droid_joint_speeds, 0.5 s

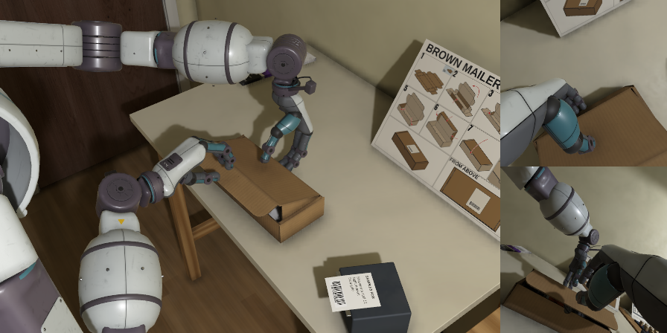R joints 10 28 -51 131 -55 -65 67, 495 -23 946, 70 0 -72, 72 -2 70, 18, tips 22 39 153, 30 77 155, 6 77 154. L joints 71 18 -70 75 68 -92 53, 657 -32 881, -70 -8 -71, -72 2 70, 66, tips 21 -15 153, 30 -101 155, 6 -101 155. Torso joints 549. Base. Camera 49 -804 1762, 42 61 -67, 79 -61 -7

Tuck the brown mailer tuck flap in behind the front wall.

[-0.05, 0.03, -0.03, -0.06, -0.23, 0.07, 0.18, 0.85, 0.000, 0.000, 0.000, 0.000, 0.000, 0.000, 0.000, 0.000, 0.000, 0.01, 0.01, -0.03, 0.01, 0.02, 0.02, 0.01, 0.45, 0.000, 0.000, 0.000, 0.000, 0.000, 0.000, 0.000, 0.000, 0.000, 0.000, 0.000, 0.000, 0.000]
